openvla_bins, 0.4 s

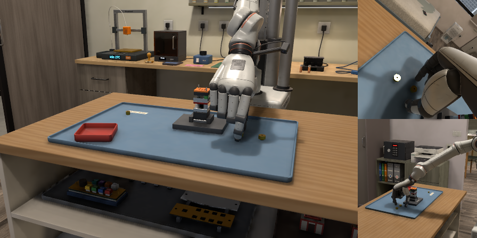R 159 27 854, -1 96 29, -30 27 -91, 35, tips 22 24 177, 21 101 178, 9 61 103, -14 57 94, -30 56 84. Base. Camera 312, 1 -95 -30

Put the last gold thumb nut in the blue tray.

128 128 128 128 128 128 53 127 132 128 128 128 128 128 128 129 128 128 128 128 128 128 128 128 128
